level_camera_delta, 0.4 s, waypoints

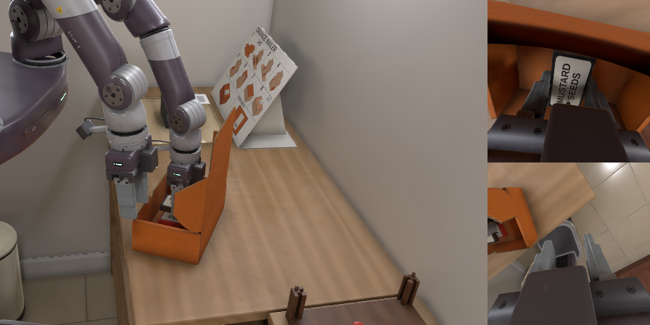R -138 575 827, 9 100 -2, -21 0 -98, 44. L -67 722 1059, 0 100 3, -22 3 -98, 51. Base. Camera 788, 5 49 87, 99 -11 0

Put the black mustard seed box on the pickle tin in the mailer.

R500500501 L499523500499500499496 B500500500
